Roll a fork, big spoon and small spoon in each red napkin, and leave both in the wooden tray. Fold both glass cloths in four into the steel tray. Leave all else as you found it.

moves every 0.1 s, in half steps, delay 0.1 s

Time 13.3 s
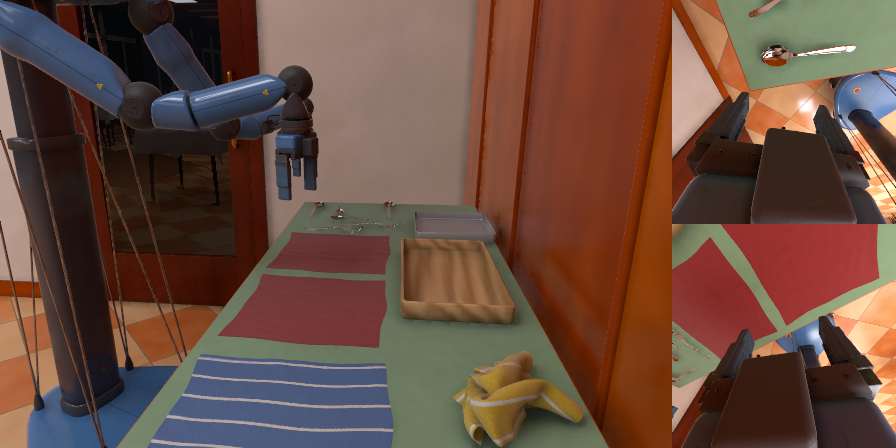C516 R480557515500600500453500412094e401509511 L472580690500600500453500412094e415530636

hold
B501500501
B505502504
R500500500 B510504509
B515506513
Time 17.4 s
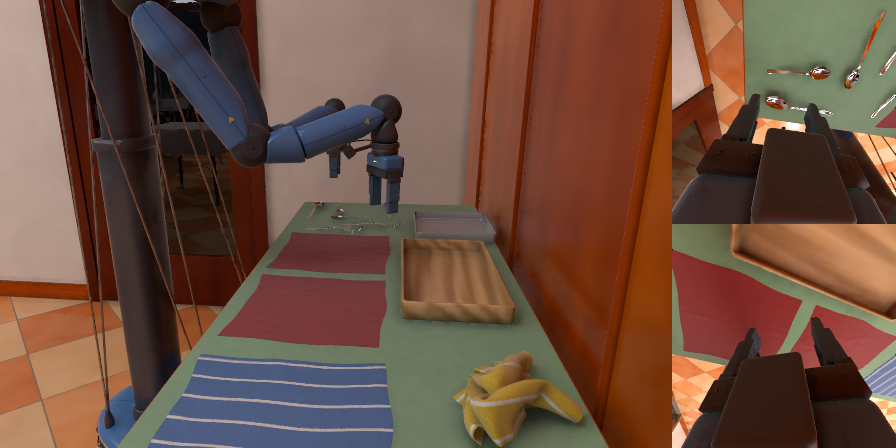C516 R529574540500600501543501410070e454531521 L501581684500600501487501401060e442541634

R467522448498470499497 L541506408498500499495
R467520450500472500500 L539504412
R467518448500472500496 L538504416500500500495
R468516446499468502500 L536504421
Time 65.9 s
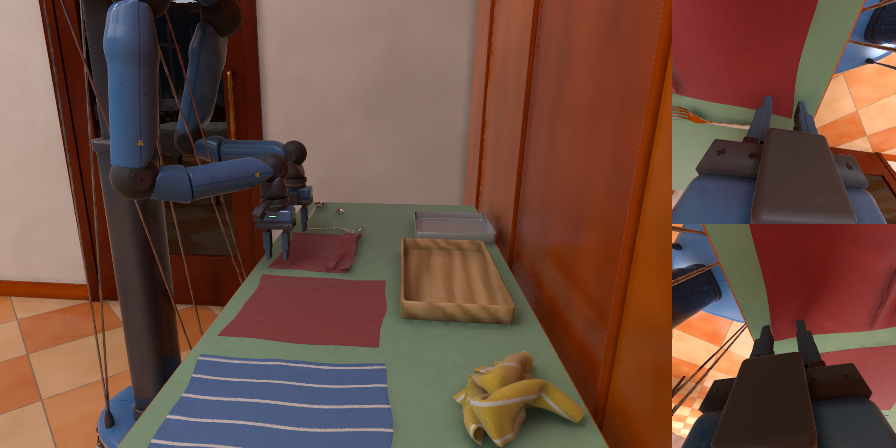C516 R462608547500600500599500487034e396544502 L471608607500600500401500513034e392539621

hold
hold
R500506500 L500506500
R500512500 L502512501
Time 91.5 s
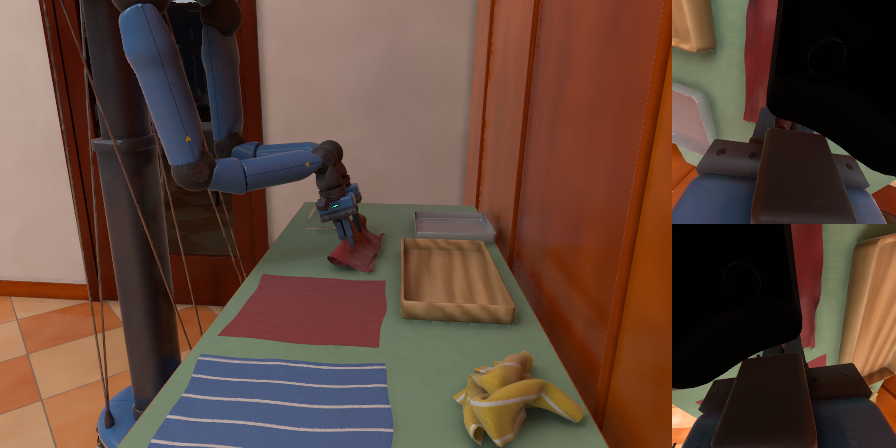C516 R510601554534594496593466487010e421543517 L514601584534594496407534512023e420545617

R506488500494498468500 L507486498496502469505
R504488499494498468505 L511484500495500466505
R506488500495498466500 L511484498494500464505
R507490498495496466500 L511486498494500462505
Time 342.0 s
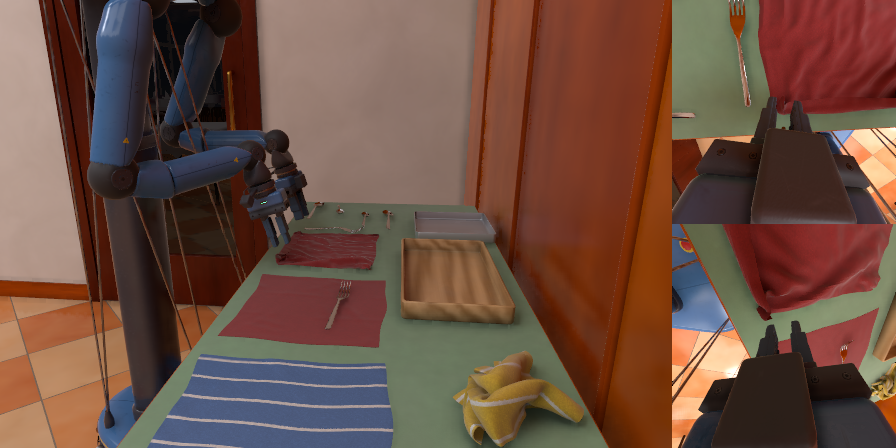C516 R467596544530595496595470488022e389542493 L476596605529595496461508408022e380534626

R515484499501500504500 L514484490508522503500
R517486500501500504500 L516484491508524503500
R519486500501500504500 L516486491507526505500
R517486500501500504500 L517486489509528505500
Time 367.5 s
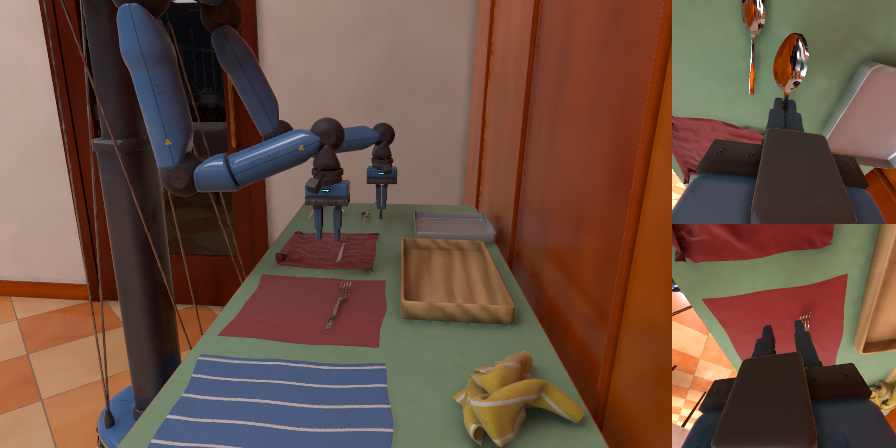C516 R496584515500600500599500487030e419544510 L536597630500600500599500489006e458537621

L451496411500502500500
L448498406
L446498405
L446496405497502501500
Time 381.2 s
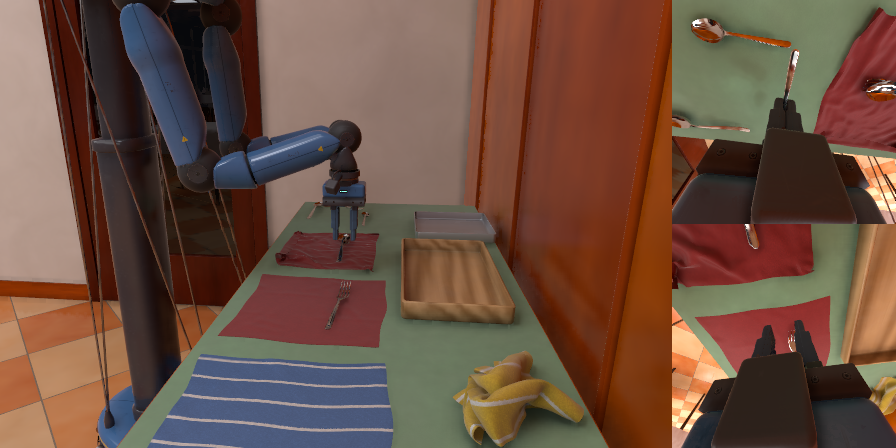C516 R506586522500600500599500487030e428542512 L504595630500600500480500402005e426545617

R506502506 L499498453500536500500
R508502507 L499496453498536499500
R507502509 L499496453498534499500
R507502509 L501498454500534500500
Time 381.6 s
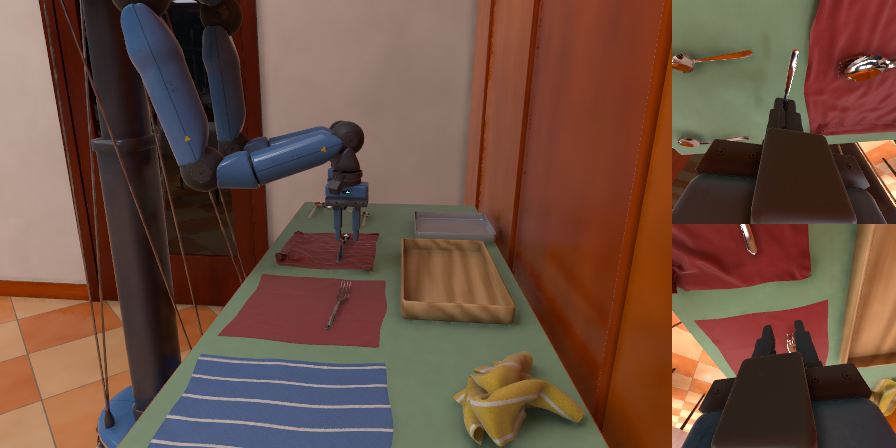C516 R507587524500600500599500487030e430542513 L505594618500600500451500413005e425545616

R507502509 L501498454500534500500
R507502509 L501498454498534499500
R507502509 L501498456498534499500
R507502509 L500498458500534500500
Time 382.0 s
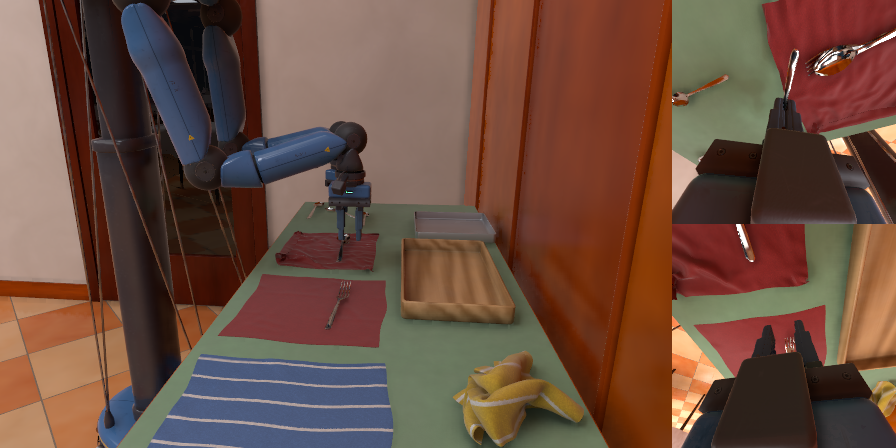C516 R509587526500600500599500487030e431541513 L505594609500600500432500427005e426545616

R509502510 L500498458500532500500
R509502510 L500500458500530500500
R507504509 L499500460500530500500
R507502509 L501498462500530500500
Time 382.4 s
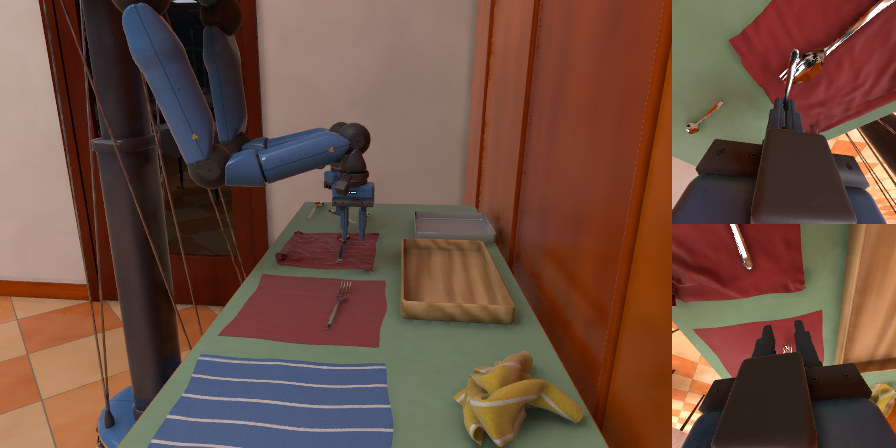C516 R511588528500600500599500487030e434541514 L505594598500600500414500449005e427545615

R507502511 L500498464497530501500
R507502511 L499498466497530501500
R507502509 L499498468500528500500
R507502509 L500500468500526500500
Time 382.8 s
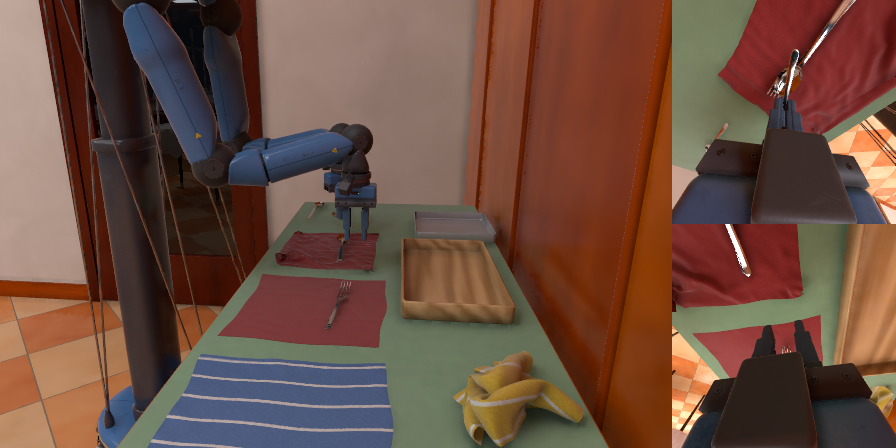C516 R513589530500600500599500487030e435540515 L505594591500600500405500467005e429544614

R506502508 L502500471500526500500
R506502506 L501500473500526500500
R506502506 L500504475500526500500
R504502506 L500512477498524499500
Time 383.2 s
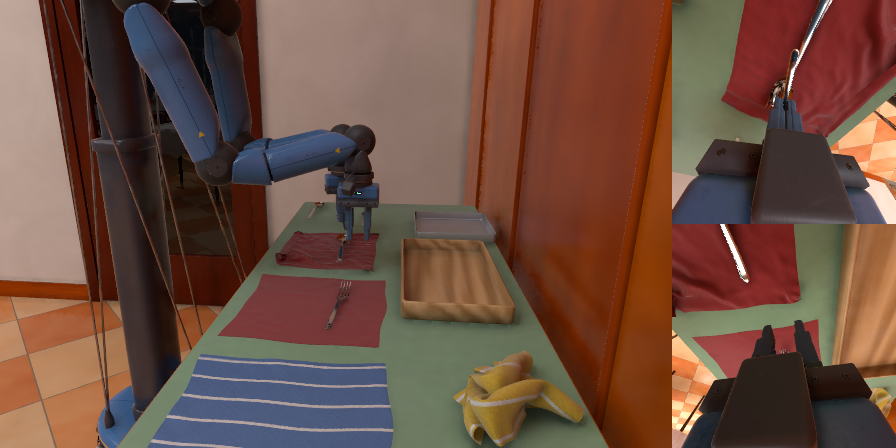C516 R514589532500600500599500487030e437540515 L505594585500600500401500487005e431544613

R504500506 L499520478498524499500
R504500506 L499524478500524500500
R502502505 L500522481500518500500
R501502503 L501518485500514500500
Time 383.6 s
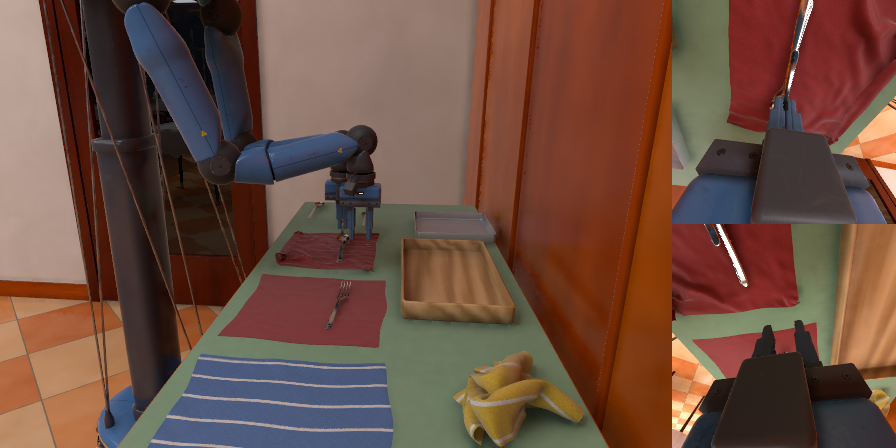C516 R515590533500600500599500487030e438539516 L505598580500600500400500507005e432544612

L500510494
hold
hold
hold
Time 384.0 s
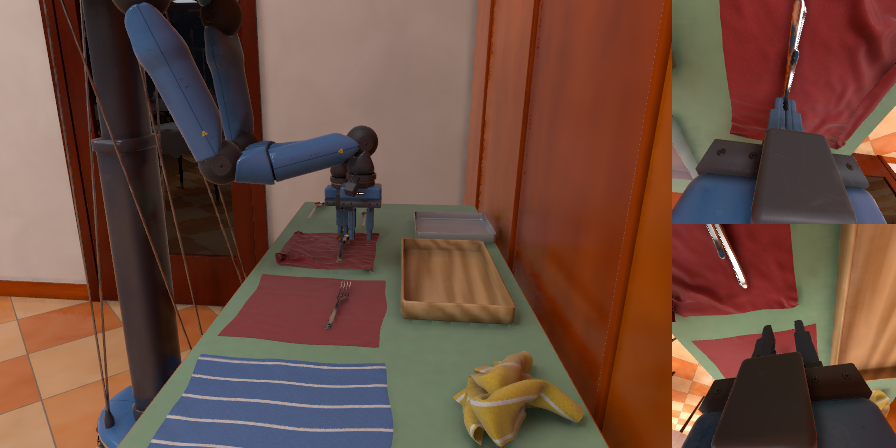C516 R515590534500600500599500487030e438539516 L505601578500600500401500513005e433544611

L500506500
L500512500
L500514500
L500514500
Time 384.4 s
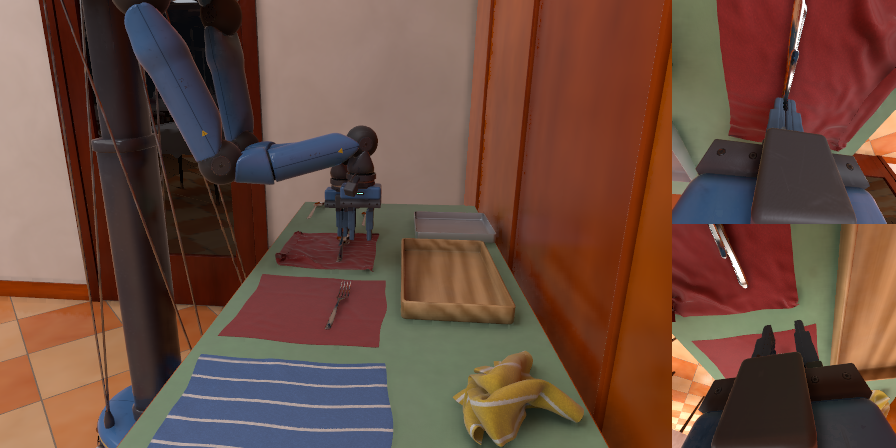C516 R515590534500600500599500487030e438539516 L505602578500600500401500513005e433544611

L500512500
L500510500500502500521
hold
hold
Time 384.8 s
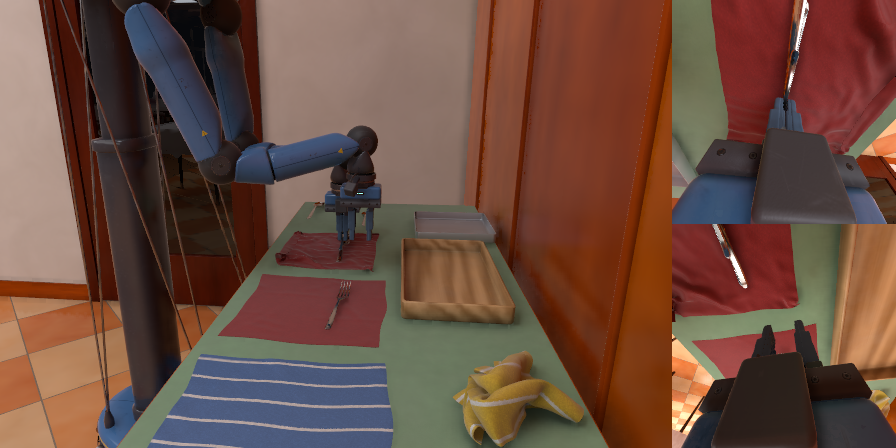C516 R515590534500600500599500487030e438539516 L505605578500600500401500513007e433544611

hold
hold
hold
R501500503 L500488500
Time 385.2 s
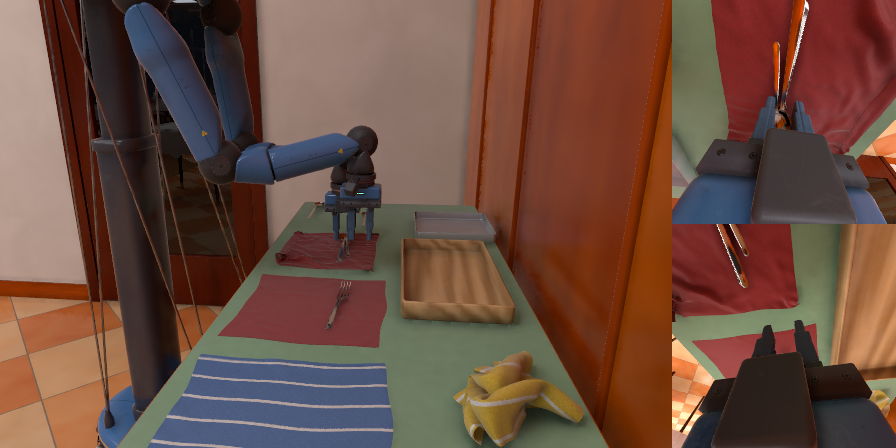C516 R515590534500600500599500487030e438539516 L505605578500600500401500513026e433544611

R501502504 L499474502
R500502506 L499466502
R502502507 L499464504
R502504507 L499466504
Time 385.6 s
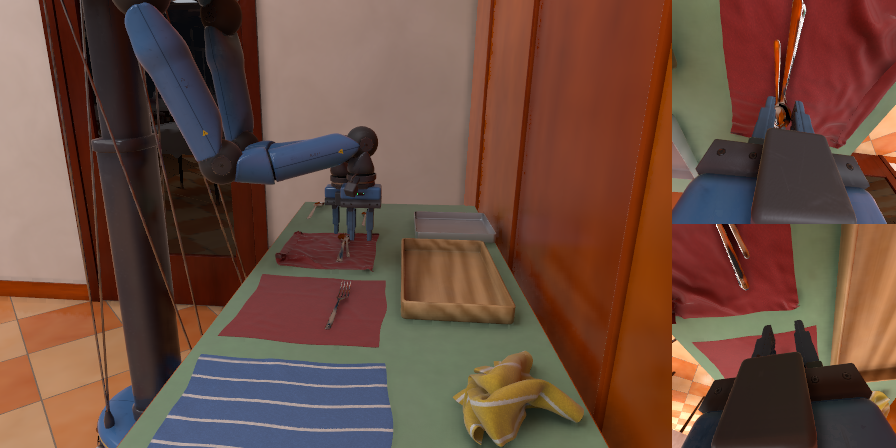C516 R516591535500600500599500487030e438539516 L505599578500600500401500513026e433544611

R501504509 L501474504
R501504509 L507484509
R503504510 L514490513
R503504510 L524492521
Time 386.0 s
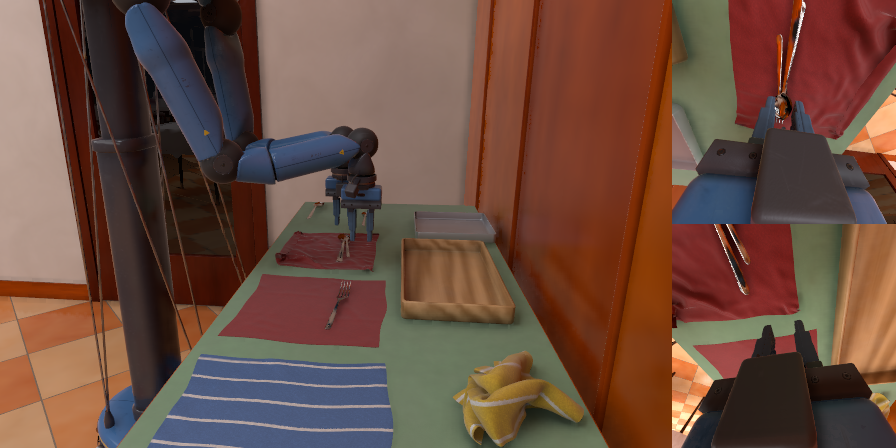C516 R516592537500600500599500487030e439539517 L507594580500600500401500513026e434544611

R502504507 L532494528
R502506507 L537496532
R501504509 L541496534
R501504509 L541496534
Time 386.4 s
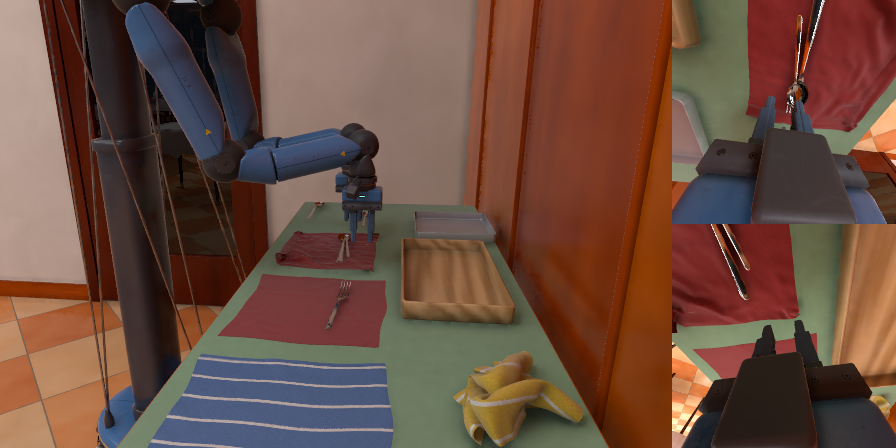C516 R517593539500600500599500487030e440538518 L515593587499600500401499513026e439543611

R500504506 L539496533501500498506
R501502504 L531498526
R501502504 L523498519
L511498510
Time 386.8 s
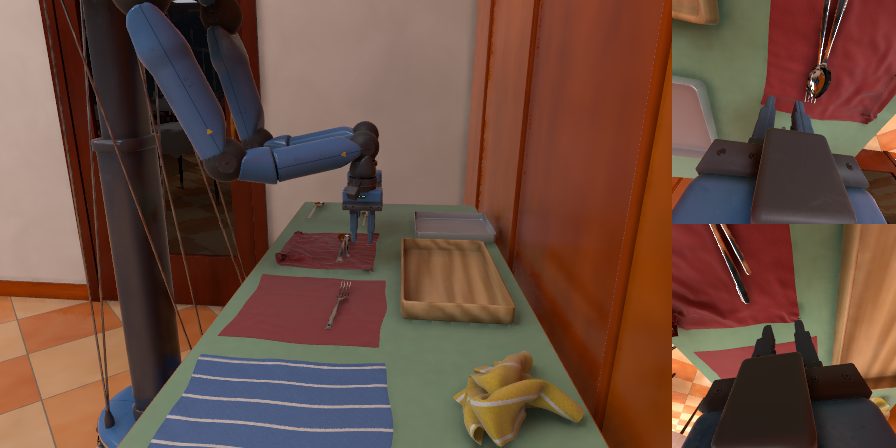C516 R517594540500600500599500487030e440538518 L522593593500600500401500513026e444542611

hold
hold
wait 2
R503510499 L502510505
R503520497 L507522509
